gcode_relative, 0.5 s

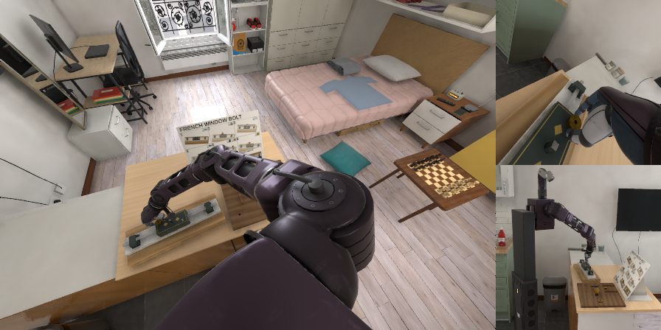R 509 45 113, 0 -1 -100, 37 93 -1, 14, tips 12 21 104, 13 58 105, 6 37 55, -8 34 49, -18 33 44. Base. Head -48 55. Camera 100 -55 809, 38 -43 -82, -74 -67 0

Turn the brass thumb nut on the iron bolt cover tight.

G91 G1 X0.0 Y0.3 Z-0.5 A0.3 B0.3 C8.1 S0.0
M100 (thumb) 1.0 5.8 -0.4
M100 (index) 1.4 -6.9 -0.3
M100 (middle) -1.0 0.0 7.9
M100 (ring) 0.1 0.0 5.9
M100 (little) -0.2 0.1 6.1
